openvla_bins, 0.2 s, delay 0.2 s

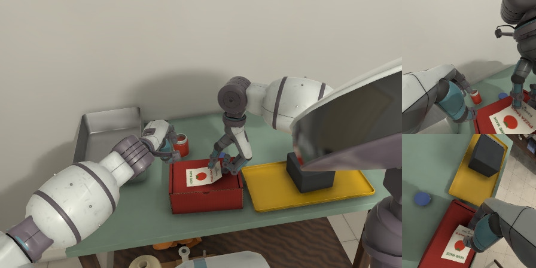R 50 100 1137, -61 68 41, 79 57 24, 3, tips 21 42 153, 24 75 155, 8 54 93. L -89 46 1124, 28 44 85, 7 88 -47, 40, tips 22 -27 154, 30 -88 154, 6 -88 155. Base. Camera 883, -7 -80 -60

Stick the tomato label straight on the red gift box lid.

128 128 128 128 128 128 6 128 128 128 128 128 128 128 128 128 136 134 132 128 128 128 87 128 128 128 128 128 128 128 128 128 128 128 128
